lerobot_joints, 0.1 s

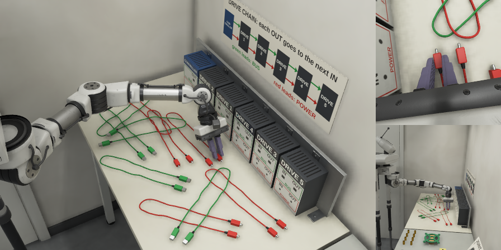R joints -48 82 89 72 -109 -73 63, 861 9 19, 6 -50 -86, -99 -11 0, 14. Torso joints 616. Base. Camera 337 -820 1053, 32 66 -68, 90 -43 1
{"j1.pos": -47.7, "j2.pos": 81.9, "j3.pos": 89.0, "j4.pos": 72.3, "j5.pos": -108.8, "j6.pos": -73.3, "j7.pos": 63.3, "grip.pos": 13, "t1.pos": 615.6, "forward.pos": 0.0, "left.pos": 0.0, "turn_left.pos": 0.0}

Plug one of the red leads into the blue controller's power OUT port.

{"j1.pos": -47.7, "j2.pos": 82.1, "j3.pos": 88.8, "j4.pos": 72.4, "j5.pos": -108.9, "j6.pos": -73.5, "j7.pos": 63.2, "grip.pos": 0, "t1.pos": 615.6, "forward.pos": -0.1, "left.pos": 0.1, "turn_left.pos": 0.0}
